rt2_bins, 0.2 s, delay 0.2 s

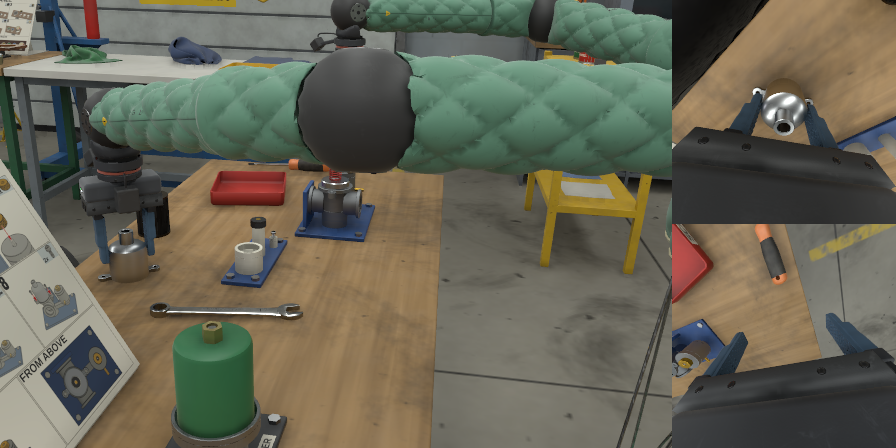R 821 -378 162, 0 0 -100, 0 -100 0, 110. L 986 269 42, 0 0 -100, -68 -73 0, 59. Camera 399 1098 467, 27 -89 -36, -95 -30 2

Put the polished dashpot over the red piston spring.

0 128 128 128 128 128 128 0 127 128 133 128 128 128 142
